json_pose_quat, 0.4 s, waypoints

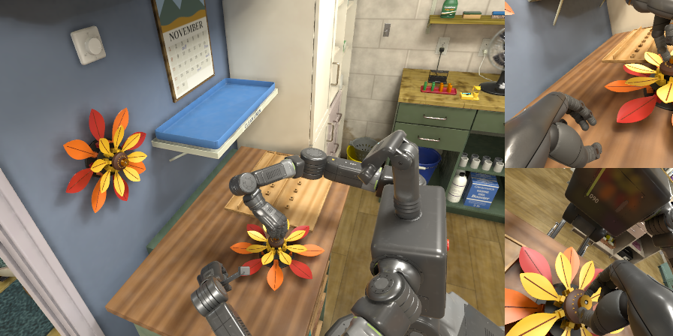R 447 41 98, -1 1 -100, -100 9 1, 7, tips 15 31 124, 15 64 125, 7 44 69, -10 40 61, -21 39 55. L 533 249 63, -8 -37 -93, -78 60 -17, 26, tips 15 -26 124, 24 -68 126, 6 -67 125, -10 -40 66, -21 -39 60. Base. Camera 145 751 920, 38 -73 -57, -90 -42 -6
{"right": {"position": [0.447, 0.041, 0.098], "rotation": [0.001, 0.674, -0.738, -0.005], "gripper": 0.007, "thumb": [0.015, 0.031, 0.124], "index": [0.015, 0.064, 0.125], "middle": [0.007, 0.044, 0.069], "ring": [-0.010, 0.040, 0.061], "little": [-0.021, 0.039, 0.055]}, "left": {"position": [0.533, 0.249, 0.063], "rotation": [0.119, 0.419, -0.887, 0.152], "gripper": 0.026, "thumb": [0.015, -0.026, 0.124], "index": [0.024, -0.068, 0.126], "middle": [0.006, -0.067, 0.125], "ring": [-0.010, -0.040, 0.066], "little": [-0.021, -0.039, 0.060]}, "base": [0.000, 0.000, 0.000]}

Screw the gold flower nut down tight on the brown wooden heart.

{"right": {"position": [0.447, 0.041, 0.099], "rotation": [-0.001, 0.575, -0.818, -0.001], "gripper": 0.000, "thumb": [0.016, 0.044, 0.120], "index": [0.017, 0.049, 0.120], "middle": [0.007, 0.044, 0.065], "ring": [-0.010, 0.041, 0.057], "little": [-0.021, 0.040, 0.052]}, "left": {"middle": [0.006, -0.068, 0.125], "ring": [-0.010, -0.040, 0.067]}}
